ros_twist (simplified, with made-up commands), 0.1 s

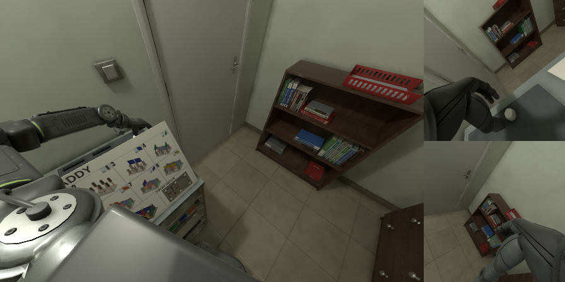R 526 -264 485, 0 0 -100, 100 0 0, 81, tips 13 -11 103, 18 89 104, 3 90 105, -10 90 102, -24 88 86. L 443 531 86, 0 -1 -100, -95 32 0, 36, tips 13 -15 104, 20 -63 105, 5 -64 105, -8 -34 56, -18 -33 50. Base. Head 23 49. Camera 126 32 598, 61 26 -75, 39 -92 0

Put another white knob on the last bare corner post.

right_twist: {linear: {x: 0.000, y: 0.000, z: 0.000}, angular: {x: 0.00, y: 0.00, z: 0.00}}
right_gripper: {position: 0.081}
right_thumb: {thumb_x: 0.000, thumb_y: 0.000, thumb_z: 0.000}
right_index: {index_x: 0.000, index_y: 0.000, index_z: 0.000}
right_middle: {middle_x: 0.000, middle_y: 0.000, middle_z: 0.000}
right_ring: {ring_x: 0.000, ring_y: 0.000, ring_z: 0.000}
right_little: {little_x: 0.000, little_y: 0.000, little_z: 0.000}
left_twist: {linear: {x: 0.008, y: 0.002, z: -0.072}, angular: {x: 0.00, y: 0.00, z: 0.00}}
left_gripper: {position: 0.036}
left_thumb: {thumb_x: 0.000, thumb_y: 0.000, thumb_z: 0.000}
left_index: {index_x: 0.000, index_y: 0.000, index_z: 0.000}
left_middle: {middle_x: 0.000, middle_y: 0.000, middle_z: 0.000}
left_ring: {ring_x: 0.000, ring_y: 0.000, ring_z: 0.000}
left_little: {little_x: 0.000, little_y: 0.000, little_z: 0.000}
cmd_vel: {linear: {x: 0.000, y: 0.000}, angular: {z: 0.00}}
head: {pan: 0.00, tilt: 0.00}
